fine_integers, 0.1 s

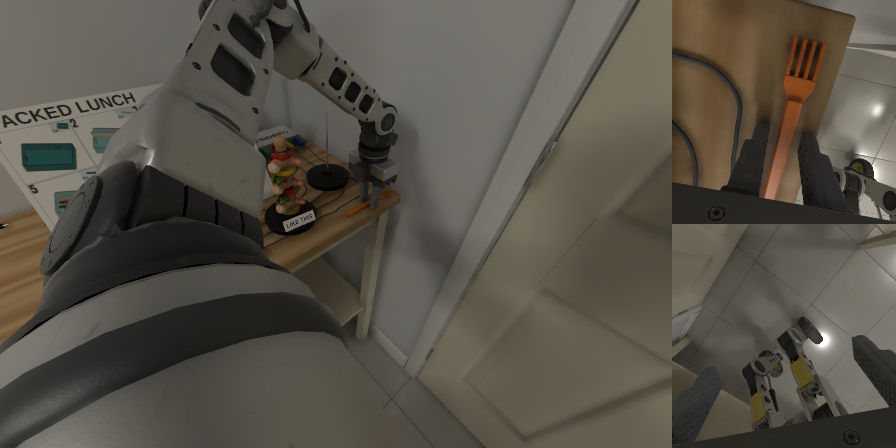R 330 -279 268, 0 0 -100, -50 -87 0, 110. L 428 490 13, 0 0 -100, 17 -99 0, 26. Base. Head 59 43. Camera 82 71 425, 38 63 -68, 86 -51 0
33004,-27890,26811,-30334,8131,-46,11000,42773,48987,1334,31295,2601,32,2595,0,0,0,10344,7435

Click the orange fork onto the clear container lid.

33009,-27889,26813,-30334,8131,-47,11000,42772,48986,1343,31293,2598,31,0,-15,-1,0,10335,7431
